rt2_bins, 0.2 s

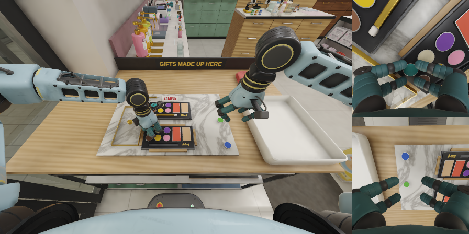R 376 -198 157, 0 0 -100, 0 100 0, 37, tips 19 -27 111, 19 27 111, -19 27 111, -19 -26 111. L 405 115 22, -1 -2 -100, -71 -71 2, 12, tips 19 15 109, 19 -13 109, -19 -14 109, -19 14 109. Base. Head 0 52. Camera 129 -1 481, 61 0 -79, 0 -100 0

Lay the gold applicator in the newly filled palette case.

0 128 128 128 128 128 128 170 128 128 128 128 128 128 128 128 128 128 128 128 129 129 135 128 128 127 203 128 128 128 128 127 128 128 127 128 128 128 128 128 128 128 128 128
